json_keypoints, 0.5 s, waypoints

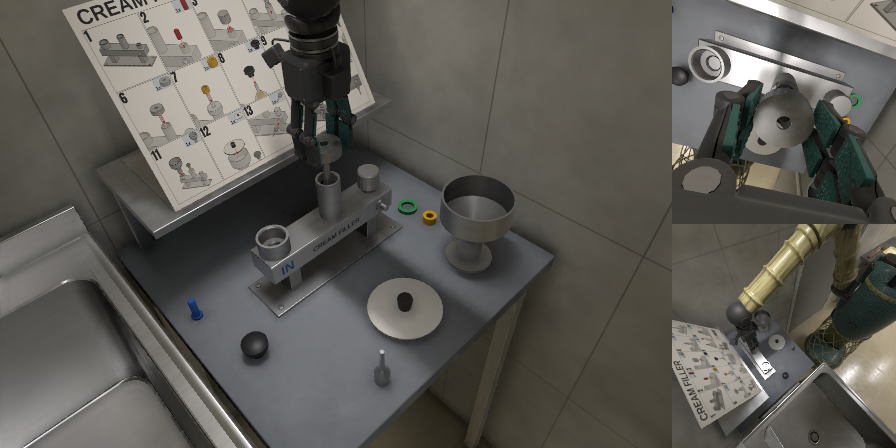R 790 -348 244, 1 1 -100, -11 -99 -1, 51. Camera 341 87 666, 51 -51 -69, -75 -66 -7
{"arm": {"points": [788.8, -348.7, 363.9, 793.6, -312.6, 244.1, 785.6, -383.4, 243.7]}}

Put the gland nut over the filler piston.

{"arm": {"points": [788.3, -349.0, 315.1, 792.5, -317.0, 195.3, 785.4, -379.7, 194.9]}}
